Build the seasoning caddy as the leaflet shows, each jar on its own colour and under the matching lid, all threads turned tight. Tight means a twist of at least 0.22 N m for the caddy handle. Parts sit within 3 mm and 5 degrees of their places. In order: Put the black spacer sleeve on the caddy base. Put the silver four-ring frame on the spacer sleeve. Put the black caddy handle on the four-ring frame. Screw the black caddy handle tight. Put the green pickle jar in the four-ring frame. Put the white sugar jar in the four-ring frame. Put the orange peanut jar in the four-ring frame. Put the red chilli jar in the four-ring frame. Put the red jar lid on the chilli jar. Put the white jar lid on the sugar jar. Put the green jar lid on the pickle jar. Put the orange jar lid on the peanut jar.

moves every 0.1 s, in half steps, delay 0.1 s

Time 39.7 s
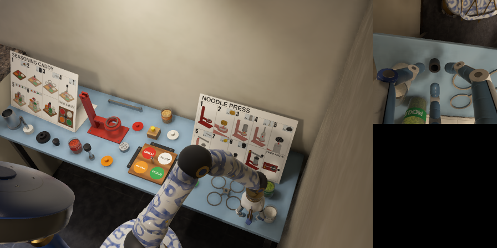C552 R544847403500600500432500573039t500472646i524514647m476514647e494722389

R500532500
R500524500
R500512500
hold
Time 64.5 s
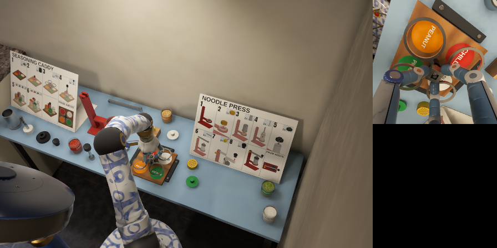C552 R444841470500600500538500593023t500482645i517510646m482510646e429726410

R500508500500498500500
R500508500500498500500
R500510498
R500510498
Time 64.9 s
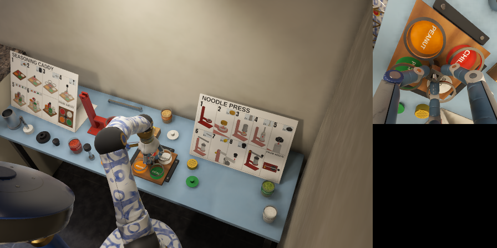C552 R443844470500600500537500593023t500482645i517510646m482510646e429727411

R500510500
R500498500
hold
hold
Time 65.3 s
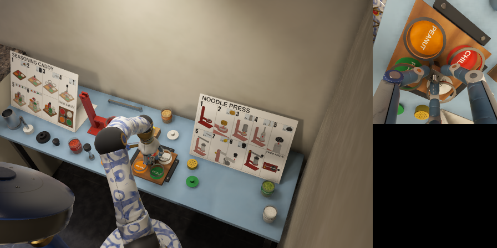C552 R443844470500600500537500593023t500482645i517510646m482510646e429727411

hold
Rt500505498i488495495m513497494
hold
R500500500t500504499i490496496m511497496
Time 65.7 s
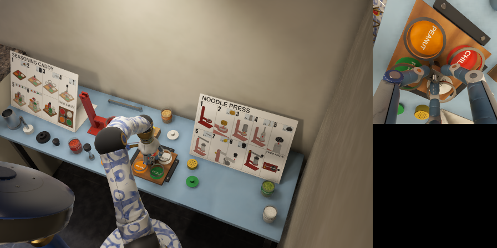C552 R443844470500600500537500593023t500482645i518510646m483510646e429727411

Rt500501500i496499499m504499499
Rt500499500i500501500m499500500
Ri501501500m499500500
Rt500498500m498501500
Rt500498500i502501500m498501500
Rt500496500i503502500m496502500
Ri504503500
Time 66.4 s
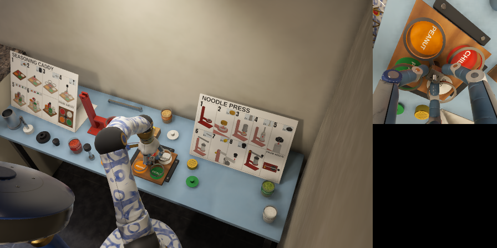C552 R443844470500600500537500593029t500478646i520511646m479511646e429727411

Rm498501500
hold
Ri500500499
hold
Ri499500500
R502498500
R502496500
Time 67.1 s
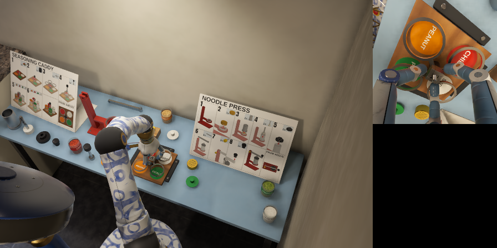C552 R444844470500600500537500593034t500476646i522513646m478512646e429727411

Rt500499500i501500500
Rt500498500i501500500m499501500
Rt500498501
Rt500498501
R500498498t500496500i503501500m498502500
R500482498t500494500i505503500m496503500
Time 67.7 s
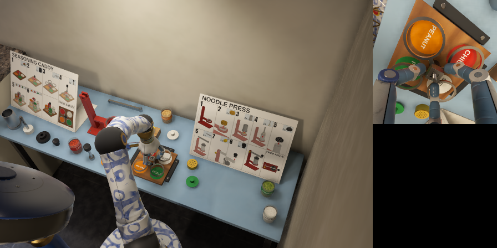C552 R444843470500600500537500593038t500473646i523513646m476513646e429726411

R498460501
R481442504500494500500
R458436504500486500500
R432450509500476500500m499500500
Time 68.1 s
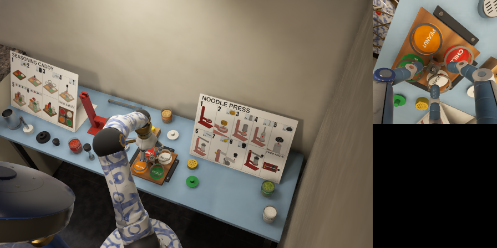C552 R439832471500600500532500595047t500468646i528516646m473516646e428721406

R413468512500468500500
R404480514498460500500
R404482514498456500500
R404482514500454500500
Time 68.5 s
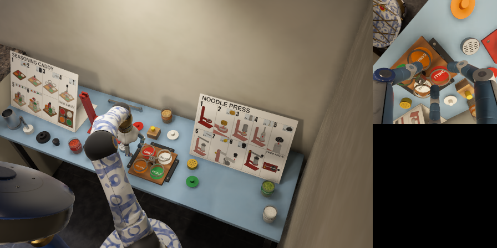C552 R419826474500600500503500600048t500468646i528516646m472516646e423722404

R403482512502452500500
R405482513500452500500
R404482514500452502500
R404482514500454502500e467528509
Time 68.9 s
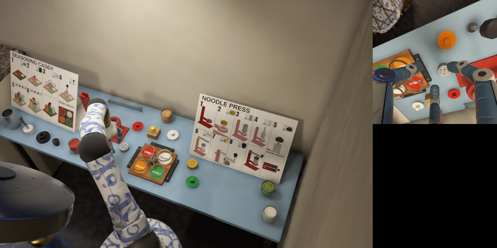C552 R397822477500600500466500594048t500468646i528516646m472516646e417726405

R405482513500456500500
R405482513500462500500
R410486514501468502500
R432502509501478502500
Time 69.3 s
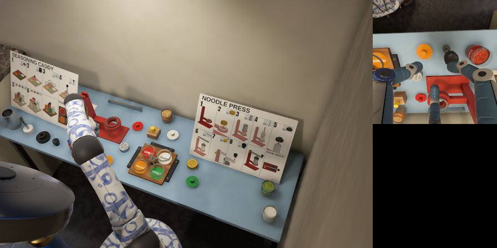C552 R376818480501600500440500580048t500468646i528516646m472516646e409735409

R455516506
R479514503
hold
hold
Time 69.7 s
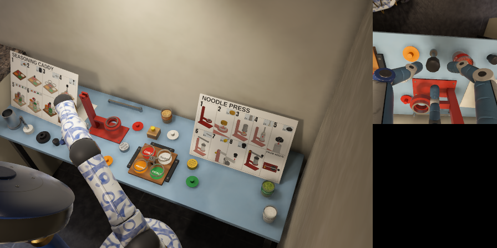C552 R370820481500600500436500577048t500468646i528516646m472516646e406739410

R502498500500498500500
hold
hold
R507520504
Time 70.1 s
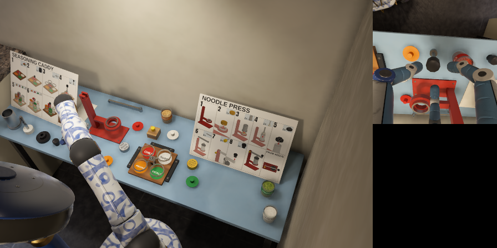C552 R370820481500600500436500577048t500468646i528516646m472516646e406739410

R512540509
R508546508
R501542502
R500534500
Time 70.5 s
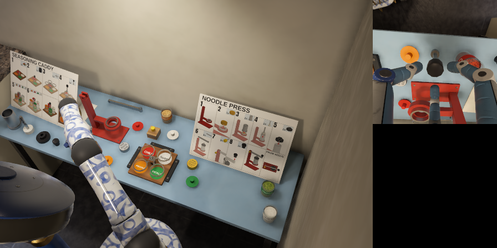C552 R372830482500600500436500577048t500468646i528516646m472516646e406743413

R502524499
R500512500
hold
hold
